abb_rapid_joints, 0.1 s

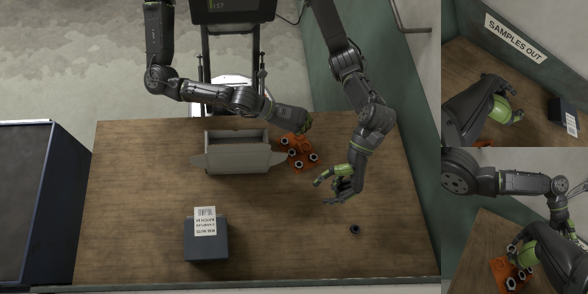R joints 55 6 -63 87 64 -43 -7, 466 201 927, 6 47 -88, 31 83 46, 9, tips 16 30 124, 15 64 125, 7 45 63, -10 43 56, -22 42 51. L joints 53 24 -15 71 49 -72 69, 692 210 999, 26 -83 -50, -80 -47 37, 22, tips 15 -21 124, 15 -73 126, 6 -44 74, -10 -41 66, -21 -39 59. Torso joints 396. Base. Camera 888 -31 1774, -39 -3 -92, 2 100 -4
T_ROB_R: MoveAbsJ [55.0,6.4,-62.9,86.9,64.3,-42.6,-6.6], vmax, fine, tool0;
T_ROB_R: g_MoveTo 9.2;
T_ROB_R: Set_thumb [15.5,30.1,124.3];
T_ROB_R: Set_index [15.1,63.9,125.1];
T_ROB_R: Set_middle [6.7,44.7,63.0];
T_ROB_R: Set_ring [-10.0,42.9,55.8];
T_ROB_R: Set_little [-21.8,41.7,50.6];
T_ROB_L: MoveAbsJ [53.5,23.9,-15.1,71.3,48.8,-71.8,69.3], vmax, fine, tool0;
T_ROB_L: g_MoveTo 21.8;
T_ROB_L: Set_thumb [15.3,-21.4,124.2];
T_ROB_L: Set_index [15.4,-72.6,125.6];
T_ROB_L: Set_middle [6.4,-43.7,74.3];
T_ROB_L: Set_ring [-9.8,-40.5,65.7];
T_ROB_L: Set_little [-21.0,-39.3,59.2];
Set_torso [395.5];
Set_base [0.0,0.0,0.0];

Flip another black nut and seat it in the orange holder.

T_ROB_R: MoveAbsJ [52.9,4.9,-61.0,87.8,54.7,-46.9,11.4], vmax, fine, tool0;
T_ROB_R: g_MoveTo 0.0;
T_ROB_R: Set_thumb [16.5,43.8,120.5];
T_ROB_R: Set_index [17.2,50.7,121.3];
T_ROB_R: Set_middle [6.7,44.2,63.7];
T_ROB_R: Set_ring [-10.1,43.1,55.7];
T_ROB_R: Set_little [-21.2,41.3,50.9];
T_ROB_L: MoveAbsJ [58.4,22.9,-20.9,67.2,39.4,-70.3,69.0], vmax, fine, tool0;
T_ROB_L: g_MoveTo 22.1;
T_ROB_L: Set_thumb [15.5,-20.6,124.3];
T_ROB_L: Set_index [15.4,-72.5,125.6];
T_ROB_L: Set_middle [6.4,-43.9,73.8];
T_ROB_L: Set_ring [-9.9,-40.6,65.6];
T_ROB_L: Set_little [-21.3,-39.4,58.3];
